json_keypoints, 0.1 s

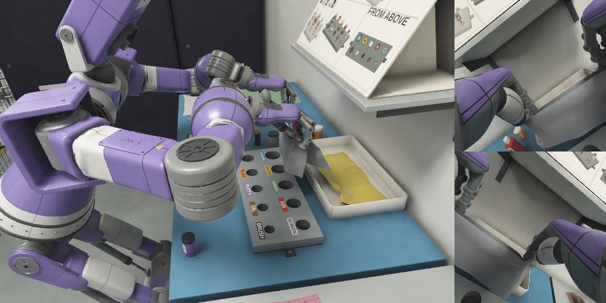R 544 -85 191, 38 0 -92, 92 2 38, 0, tips 9 63 118, 22 55 124, 4 75 124, -13 65 122. L 558 75 196, 38 -4 -92, -92 10 -38, 0, tips 7 -46 121, 19 -47 125, 4 -61 124, -12 -51 122. Base. Camera 338 -757 597, 5 85 -52, 99 -11 -8
{"right": {"points": [498.2, -85.9, 301.4, 534.9, -85.6, 186.7, 553.3, -85.1, 194.3], "thumb": [9.4, 62.5, 118.0], "index": [21.8, 55.0, 123.8], "middle": [3.8, 75.3, 124.3], "ring": [-12.7, 65.1, 121.8]}, "left": {"points": [512.0, 80.0, 307.1, 548.7, 76.0, 192.5, 567.1, 74.1, 200.2], "thumb": [7.4, -46.3, 120.6], "index": [19.3, -47.4, 124.5], "middle": [3.9, -61.3, 123.5], "ring": [-12.3, -50.5, 121.9]}, "base": [0.0, 0.0, 0.000]}

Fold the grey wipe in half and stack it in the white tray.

{"right": {"points": [514.0, -85.6, 292.1, 551.6, -84.9, 177.7, 570.0, -84.4, 185.5], "thumb": [18.1, 74.6, 111.7], "index": [20.7, 45.5, 119.6], "middle": [3.9, 71.5, 124.0], "ring": [-12.7, 65.4, 121.8]}, "left": {"points": [527.9, 80.8, 297.8, 565.4, 76.6, 183.5, 583.7, 74.7, 191.3], "thumb": [16.9, -59.5, 115.1], "index": [19.4, -33.8, 118.5], "middle": [3.9, -60.8, 123.4]}, "base": [0.0, 0.1, 0.000]}
